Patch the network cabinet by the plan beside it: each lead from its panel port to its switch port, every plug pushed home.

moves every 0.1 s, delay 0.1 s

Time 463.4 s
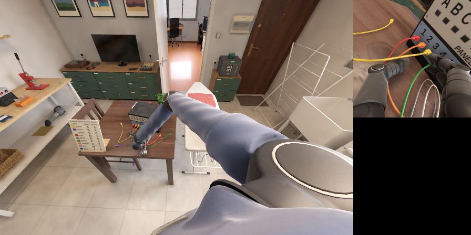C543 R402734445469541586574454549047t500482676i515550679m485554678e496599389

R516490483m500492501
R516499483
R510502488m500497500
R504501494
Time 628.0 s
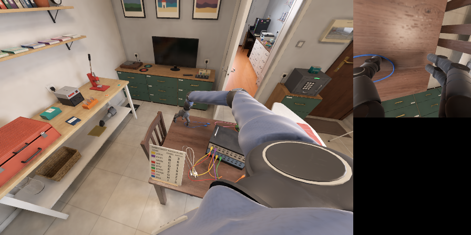C543 R505736478472596507407471523115t500408673i515547678m485546678e584599392

R489500473t500504504
R489501474t500510506
R488501474t500515507
R487502473t500518507
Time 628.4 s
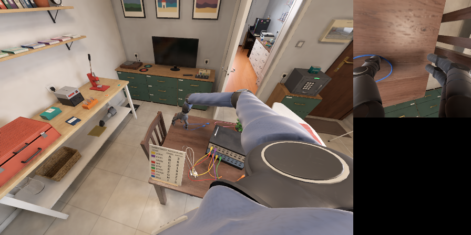C543 R501736468473596507407472523113t500411676i515547678m485546678e589599391

R487502473t500518505
R487503474t500514501
R487504474t500501497e508505495
R487503473t500496494e509503495
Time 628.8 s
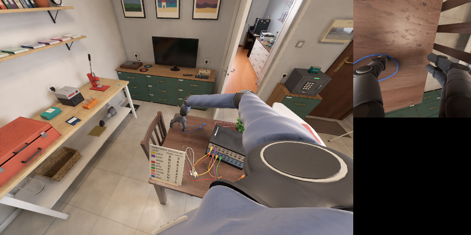C543 R497736459473596507407472523099t500425679i515547678m485546678e592600390

R488502473t500486493
R488502473t500477491
R489501474t500486496
R489500474501500502500t500498502
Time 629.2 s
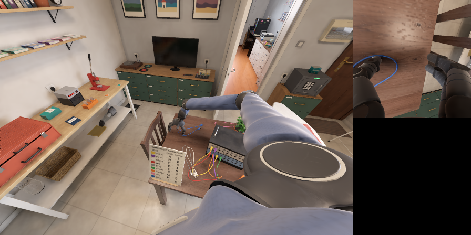C543 R492736448472596507407471523119t500404670i515547678m485546678e595600388

R489500474t500510507
R489500474
R489501476t500511507
R490502479t500515507
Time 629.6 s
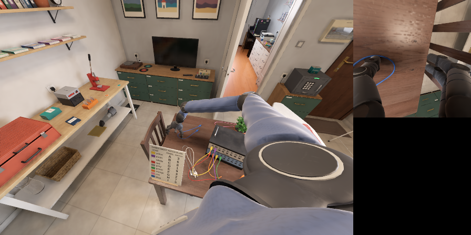C543 R488736439473596508407471522114t500410676i515547678m485546678e596601387

R492503484t500516506
R494502489t500516504
R497498495t500508500
R500491501t500498496e507495499
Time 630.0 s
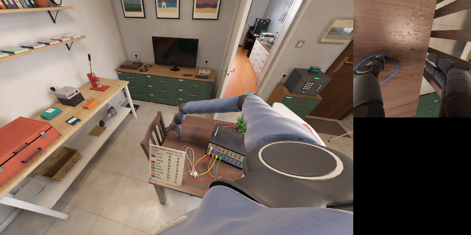C543 R486735435473596507407472522101t500423680i515547678m485546678e597602387

R502479504t500494494
R502470503t500493497
R501478500
Rt500498501
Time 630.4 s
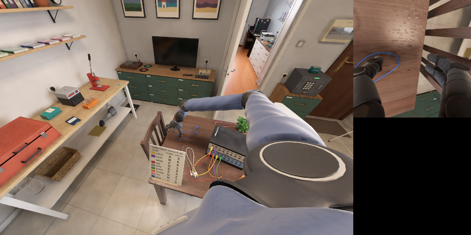C543 R487727437471595508408470523108t500416675i515547678m485546678e601597387

Rt500500501
hold
hold
hold
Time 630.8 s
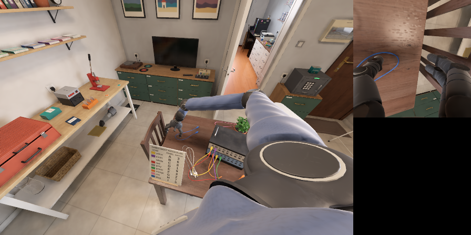C543 R487727437471595508408470523108t500416676i515547678m485546678e601597387

R499498499
R499498500
hold
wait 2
R500498499t500517503i500487501m500488501
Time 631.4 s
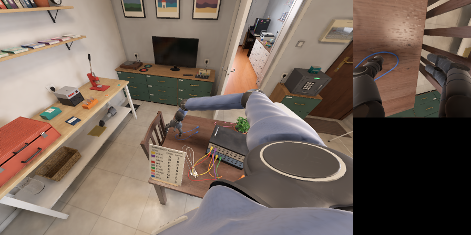C543 R487727437470595508408469523108t500416676i515547678m485546678e600597387

Rt500529505i500489502m500482498
Rt500528504i500489501m500481497
Rt500521500i500488500m500481495
Rt500514498i500487499m500482494
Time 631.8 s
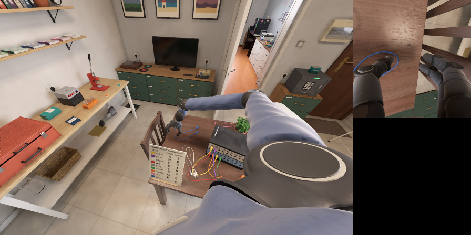C543 R487727437470595508408469523062t500446681i515534680m485526675e600597387

Rt500512497i500487499m500483494
Rt500510497i500488499m500483493
Rm500484492
Rm500484491
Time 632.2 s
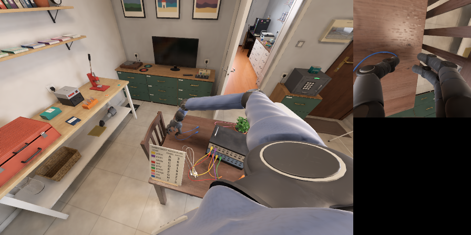C543 R487727437470595508408469523031t500459677i515519679m485505667e600597387

Rm500485490
Rm500486490
Rm500487489
R500496499m500487488
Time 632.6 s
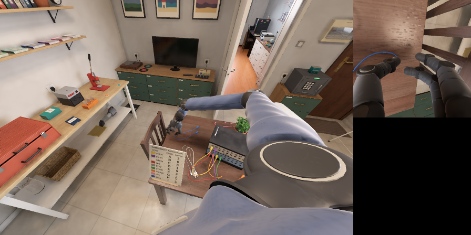C543 R487727437470595508408469523020t500460677i515517678m485488655e600597387

R504483501501498498500m500488488
R509471503502494495500m500490488
R515474507504487490500m500494490
R521488510506482485500m500496492
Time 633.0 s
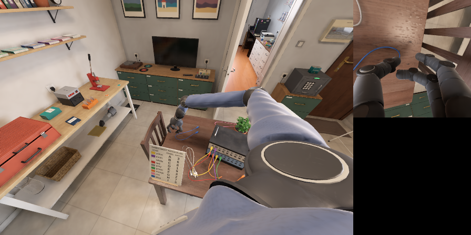C543 R490718439476597509404475513013t500460677i515517678m485475641e601592388

R523498511506479483500m500498493e480489512
R522502511505478482500t500505498m500499494e476490513
R522502511504478482500t500504498m500500494
R523502511503478481500m500500494
